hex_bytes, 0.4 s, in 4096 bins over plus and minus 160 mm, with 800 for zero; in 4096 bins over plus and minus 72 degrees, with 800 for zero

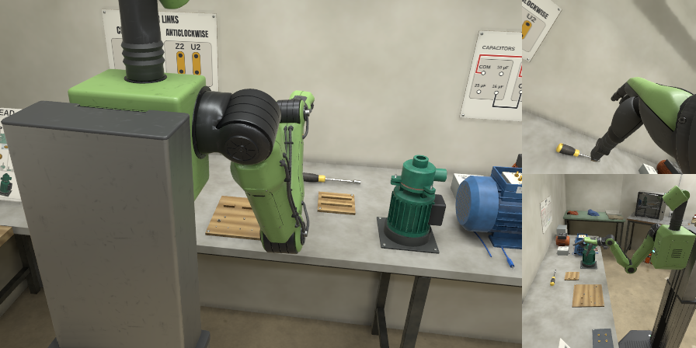R 117 459 1243, 16 78 61, 24 -63 74, 71, tips 15 -12 123, 15 104 124, 6 43 74, -10 40 66. Base. Camera 767, 1 46 89, 100 -2 0

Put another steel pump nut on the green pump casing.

7FE7FF7FC8008008004478008008008008008008008008008008008003377DF85D
